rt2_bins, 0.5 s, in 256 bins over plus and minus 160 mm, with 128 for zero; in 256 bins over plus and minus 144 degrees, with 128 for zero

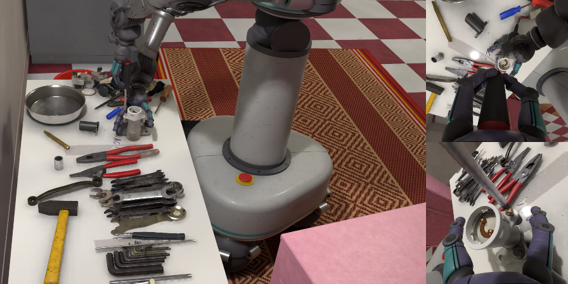R 334 7 46, 18 85 -50, 79 -42 -44, 83, tips 0 -49 96, 8 48 97, -8 48 97. L 356 -13 162, 1 -2 -100, -91 -41 0, 7, tips 0 10 95, 8 -5 94, -8 -12 96. Camera 475 1153 838, -24 -78 -58, -97 21 11

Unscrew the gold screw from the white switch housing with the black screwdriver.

0 128 128 128 128 128 128 0 128 128 128 128 128 128 128 128 128 125 129 128 128 128 72 255 128 128 128 128 128 128 128 128 128
